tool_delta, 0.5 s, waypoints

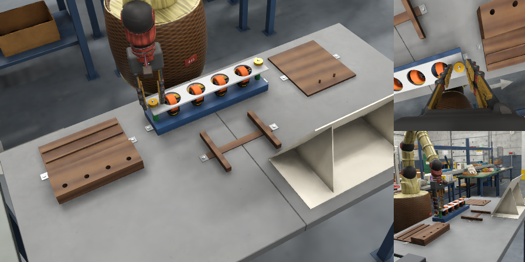R -176 879 946, 0 100 -1, -97 0 -23, 38. Camera 992, -4 73 68, 100 5 0

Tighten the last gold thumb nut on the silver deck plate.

R501500500500500442500
